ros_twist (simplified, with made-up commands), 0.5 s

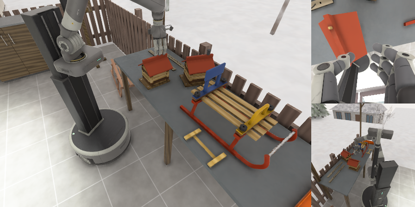R 535 296 322, 1 1 -100, 64 -77 0, 42, tips 0 -34 175, 30 32 178, 0 32 178, -30 31 178. Base. Camera 1001 -696 867, -32 64 -69, 90 43 -2

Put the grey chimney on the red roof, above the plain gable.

twist: {linear: {x: -0.001, y: 0.002, z: 0.000}, angular: {x: 0.00, y: 0.00, z: 0.00}}
gripper: {position: 0.042}
thumb: {thumb_x: 0.000, thumb_y: 0.000, thumb_z: 0.000}
index: {index_x: 0.000, index_y: 0.000, index_z: 0.000}
middle: {middle_x: 0.000, middle_y: 0.000, middle_z: 0.000}
ring: {ring_x: 0.000, ring_y: 0.000, ring_z: 0.000}
cmd_vel: {linear: {x: 0.239, y: 0.021}, angular: {z: 0.363}}
